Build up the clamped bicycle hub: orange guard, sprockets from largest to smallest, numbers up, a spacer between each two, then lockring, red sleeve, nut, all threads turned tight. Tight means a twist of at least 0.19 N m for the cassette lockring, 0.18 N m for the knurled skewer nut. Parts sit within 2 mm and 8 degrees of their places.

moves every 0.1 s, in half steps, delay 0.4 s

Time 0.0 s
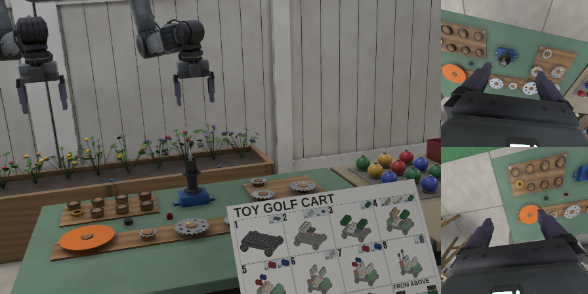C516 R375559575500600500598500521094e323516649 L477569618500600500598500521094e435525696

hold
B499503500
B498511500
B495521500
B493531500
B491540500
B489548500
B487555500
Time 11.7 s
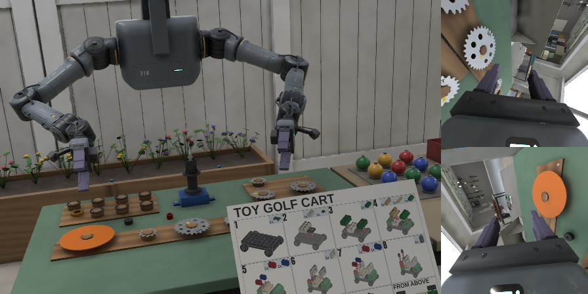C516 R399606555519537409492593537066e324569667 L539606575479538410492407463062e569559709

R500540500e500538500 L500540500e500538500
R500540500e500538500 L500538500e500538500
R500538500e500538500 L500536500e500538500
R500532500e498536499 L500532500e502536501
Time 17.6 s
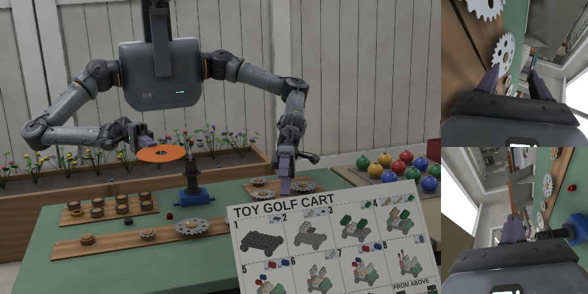C516 R443596595554508416496600507001e329597667 L539625575479538410492407463062e569581710

R530522528499498497500
R515526515
R506530506
R500530500
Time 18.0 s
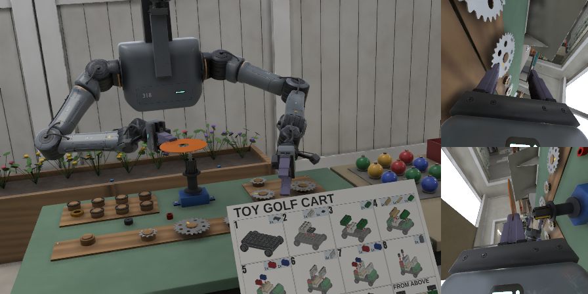C516 R459596610560501420499600500001e340607667 L539625575479538410492407463062e569581710

R498528499
R500520500
R500512500
hold
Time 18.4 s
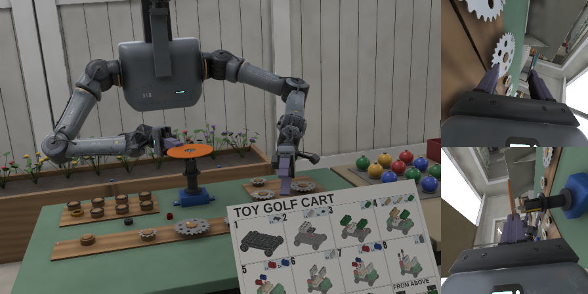C516 R462603613560500420500600500001e344612669 L539626575479538410492407463062e569581710

hold
hold
R501508503 L500506500
R499514506497500501500 L500514500
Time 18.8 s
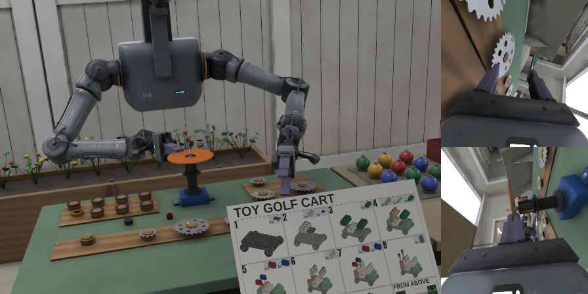C516 R462606613560500420500600500001e344613670 L539625575479538410492407463062e569581710

R499514506 L500524500
R501508503 L500530500
L497526494
R502500501 L496520486
R497500501 L495510481
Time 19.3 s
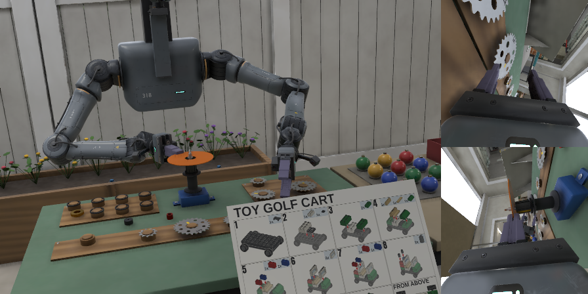C516 R462608614560500420500600499001e344614671 L539628575480538410492407463062e569581709

R497500498 L496504479
R499500497 L496500482
R504500497 L498500487500500500460
R503502502 L499498493500500500460
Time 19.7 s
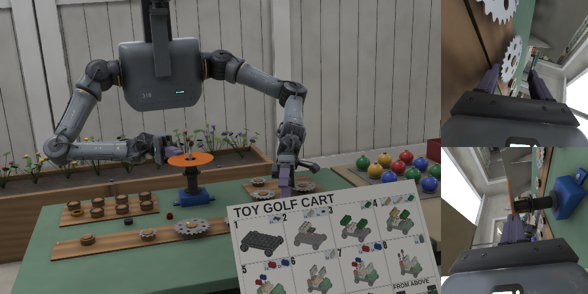C516 R462609614560499420500600499001e344614672 L539633573479537410492407463062e567584707

R501500503 L499498497500500500460
R499500502
R496500500
R498500499e495494493 L500500500500500500460
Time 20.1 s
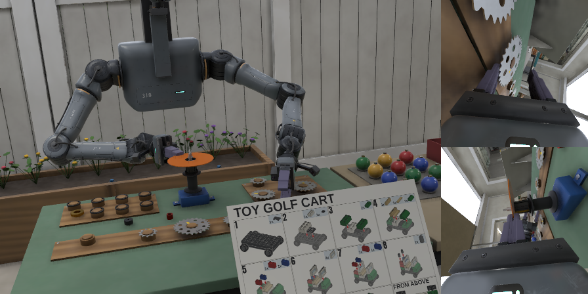C516 R462609614560499420500600499001e344614672 L538633569479538410492407463062e564585704

R500500500 L500500500500500500468
R502502501 L500500500
R502504501
hold
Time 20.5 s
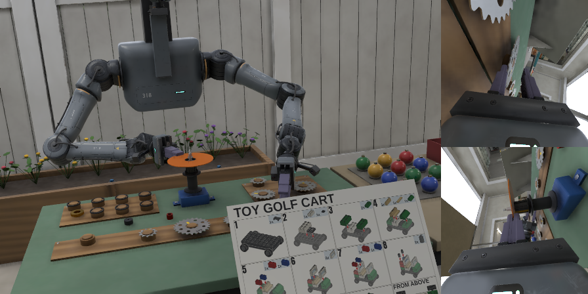C516 R462609614560500420500600499001e344614672 L538633569479538410492407463032e564585704

hold
hold
hold
hold
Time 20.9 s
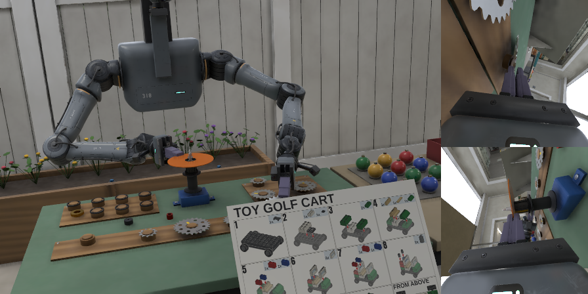C516 R462610614560499420500600499001e344614671 L538633569479538410492407463007e564585704

hold
R500506500 L500496500
R500512500 L500494500497500501500
R500518500 L500488500496500500500
R500522500 L500486500496500500500
R500524500 L501482498495500502500
R500524500 L500480500495500502500
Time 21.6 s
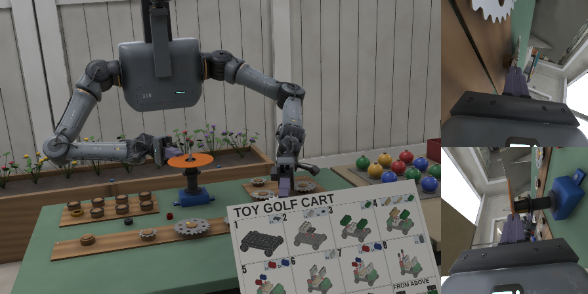C516 R462610614560499420500600499001e344614671 L538633569479538410492407463001e564585704

R500520500 L494472506495502502500
R500514500500500500512 L489462512495504502500
L481448521495506502500
L473438531497508501500
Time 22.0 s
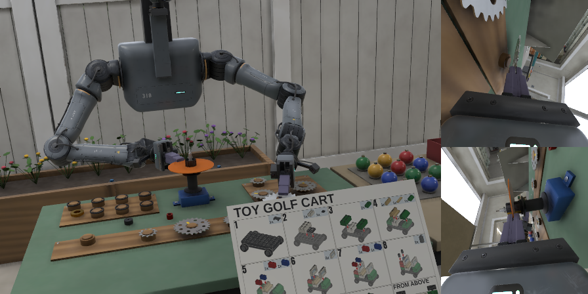C516 R462614614560500420500600499001e344615673 L538631569479536409492407465001e565585705

L468432537497508501500
L462428539497510501500e526466528
L457434540496514503500
L452438540494518503500
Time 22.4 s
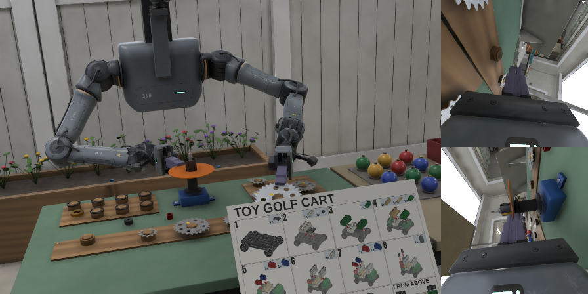C516 R462618614560499420500600499006e344616673 L535622572476532408492405469001e568582708

R498500503 L440452542490522506500
R493500508 L428462542485528510500
R487500515 L420474545482534511500
R481500521500500500540 L416478544480536512500
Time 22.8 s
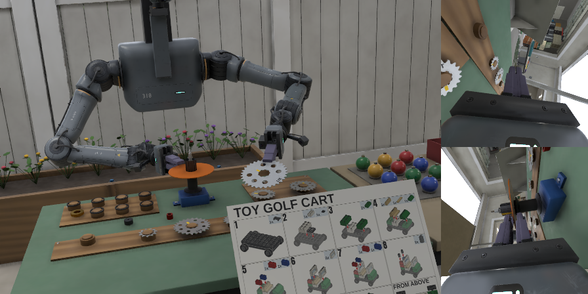C516 R462618614560499420500600499013e344616673 L527607581469530410490405472001e573576715

R476500526501498507540 L417482545481532513500
R473502524502494517540 L420486545484530512500
R473506512504490530540 L429490541486524508500
R471510498504486541537e446434474 L436496537490516506500e497508498
